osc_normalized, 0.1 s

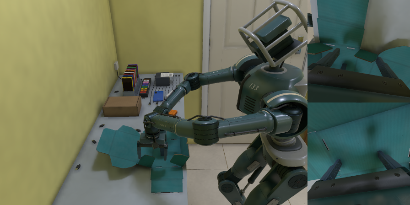R 520 -48 15, 1 0 -100, 1 100 0, 109. L 562 104 75, 7 -1 -100, 100 -1 7, 110. Base. Camera 446 1042 874, 8 -88 -48, -100 -6 -7

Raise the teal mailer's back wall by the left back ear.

[0.000, 0.000, 0.000, 0.000, 0.000, 0.000, -1.00, -0.034, 0.000, 0.038, 0.000, 0.106, -0.003, -0.99, 0.000, 0.000, 0.000]
